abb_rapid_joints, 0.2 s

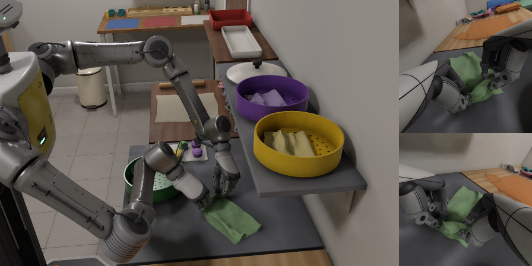R joints 49 27 -78 107 13 -104 148, 607 -50 19, 32 23 -92, 57 -82 0, 0, tips 17 41 132, 18 60 134, 7 48 69, -11 46 62. L joints 90 28 -133 74 30 22 89, 658 -11 17, -27 -15 -95, -50 87 0, 0, tips 18 -44 132, 18 -60 133, 7 -49 68, -11 -47 60. Torso joints 735. Base. Camera 524 -1027 919, 6 84 -54, 100 -9 -3
T_ROB_R: MoveAbsJ [48.7,27.1,-78.4,107.3,12.7,-104.2,147.7], vmax, fine, tool0;
T_ROB_R: g_MoveTo 0.0;
T_ROB_R: Set_thumb [17.2,41.2,132.4];
T_ROB_R: Set_index [17.7,59.8,133.7];
T_ROB_R: Set_middle [7.0,48.3,69.4];
T_ROB_R: Set_ring [-10.9,45.8,62.1];
T_ROB_L: MoveAbsJ [89.7,27.9,-133.4,74.3,30.1,22.4,89.1], vmax, fine, tool0;
T_ROB_L: g_MoveTo 0.0;
T_ROB_L: Set_thumb [17.6,-43.7,132.0];
T_ROB_L: Set_index [18.0,-59.6,133.3];
T_ROB_L: Set_middle [7.3,-49.0,67.7];
T_ROB_L: Set_ring [-10.8,-46.8,60.4];
Set_torso [734.7];
Set_base [0.0,0.0,0.0];

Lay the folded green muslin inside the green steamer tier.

T_ROB_R: MoveAbsJ [49.2,27.4,-77.8,108.3,13.3,-105.1,147.4], vmax, fine, tool0;
T_ROB_R: Set_thumb [16.1,42.0,132.6];
T_ROB_R: Set_index [17.5,59.6,133.9];
T_ROB_R: Set_middle [7.0,48.2,69.1];
T_ROB_R: Set_ring [-10.9,46.2,61.5];
T_ROB_L: MoveAbsJ [90.7,28.5,-133.4,75.5,30.0,22.2,89.5], vmax, fine, tool0;
T_ROB_L: g_MoveTo 0.3;
T_ROB_L: Set_thumb [17.5,-49.9,129.9];
T_ROB_L: Set_index [19.0,-52.0,131.0];
T_ROB_L: Set_middle [7.3,-49.2,67.8];
T_ROB_L: Set_ring [-10.8,-46.9,60.4];
Set_torso [735.5];
Set_base [0.0,0.1,0.0];
